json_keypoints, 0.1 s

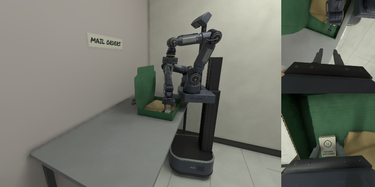R 275 266 24, 0 0 -100, 97 -24 0, 48. L 285 401 402, 9 0 -100, -100 -1 -9, 35. Base. Camera 282 1443 520, 21 -94 -27, -98 -21 -2
{"right": {"points": [275.0, 266.7, 143.6, 241.9, 274.6, 23.6, 308.0, 258.1, 23.6]}, "left": {"points": [274.3, 401.3, 521.7, 257.7, 400.6, 399.8, 312.3, 401.1, 404.7]}, "base": [0.0, 0.0, 0.000]}

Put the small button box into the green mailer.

{"right": {"points": [275.8, 266.5, 140.8, 247.6, 273.2, 20.8, 303.9, 259.2, 20.9]}, "left": {"points": [274.2, 401.1, 521.7, 257.6, 400.7, 399.8, 312.2, 401.1, 404.7]}}
